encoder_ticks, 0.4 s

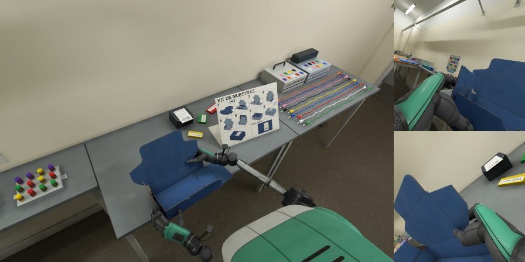R joints 38 35 -33 77 117 -32 13, 631 -107 889, 6 99 -14, 99 -8 -9, 0, tips 17 42 123, 22 54 126, 7 52 124, -13 49 122, -27 50 110. L joints -11 7 -37 118 -95 -58 137, 458 92 885, 94 -14 -30, -28 -81 -51, 96, tips 12 12 123, 21 -106 124, 4 -104 126, -13 -105 122, -28 -103 103. Torso joints 227. Base. Camera 114 196 1752, 57 -38 -73, -53 -85 3
2481,2446,1669,2924,3379,1685,2193,0,17,42,123,22,54,126,7,52,124,-13,49,122,-27,50,110,1928,2130,1627,3387,966,1383,3602,96,12,12,123,21,-106,124,4,-104,126,-13,-105,122,-28,-103,103,227,0,0,2048

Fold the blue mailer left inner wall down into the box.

2381,2399,1781,2955,3443,1624,1948,0,19,77,102,19,26,111,5,40,117,-12,42,119,-27,50,110,2011,2086,1545,3364,1072,1281,3412,84,15,2,126,21,-100,126,4,-100,126,-13,-98,122,-28,-99,105,226,0,0,2048
